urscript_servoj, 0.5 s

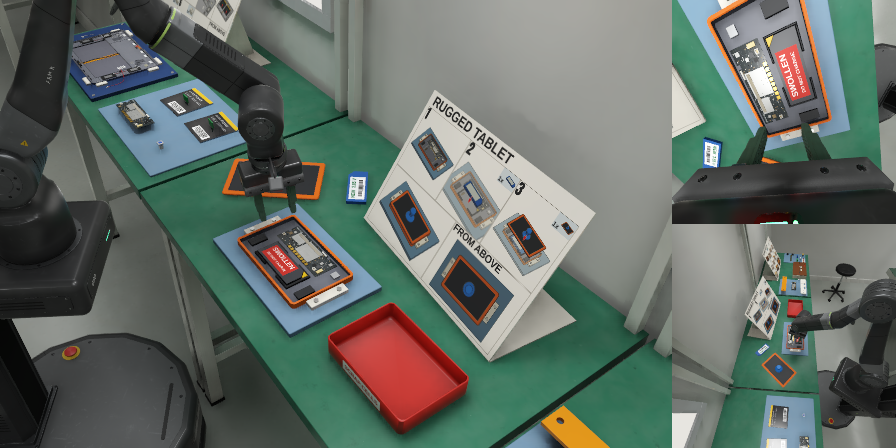R joints -5 37 94 8 45 -106, 527 3 90, 5 11 -99, -96 -26 -8, 49. Torso joints 442. Base. Camera 591 -974 887, 4 76 -65, 100 -6 -1
servoj([-0.0957, 0.6470, 1.6465, 0.1422, 0.7885, -1.8425])
rq_move(142)
set_torso([0.442])
set_base([0.000, 0.000, 0.0000])

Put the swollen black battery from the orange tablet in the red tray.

servoj([0.0187, 0.7253, 1.6132, -0.0012, 0.8049, -2.1281])
